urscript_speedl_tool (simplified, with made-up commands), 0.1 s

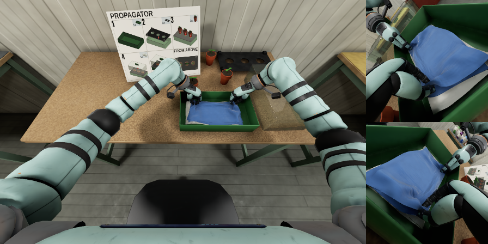R 250 472 370, 0 100 0, -100 0 1, 0, tips 13 36 102, 14 52 104, 6 37 54. L 50 473 371, 0 100 0, -100 0 1, 0, tips 14 -40 103, 13 -54 105, 6 -37 54. Base. Head 0 50. Camera 494, 0 87 49, 100 0 0

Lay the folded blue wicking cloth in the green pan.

right: speedl(in_tool([0.000, 0.000, 0.000, 0.00, 0.00, 0.00]), a=5)
right: rq_move(182)
right: set_thumb([-0.004, -0.029, -0.003])
right: set_index([-0.002, 0.020, 0.000])
right: set_middle([0.000, -0.002, 0.013])
left: speedl(in_tool([0.000, 0.000, 0.000, 0.00, 0.00, 0.00]), a=5)
left: rq_move(187)
left: set_thumb([0.000, 0.033, -0.002])
left: set_index([-0.002, -0.019, 0.001])
left: set_middle([0.000, 0.009, 0.019])
set_base([0.000, 0.000, 0.00])
set_head([0.00, 0.00])
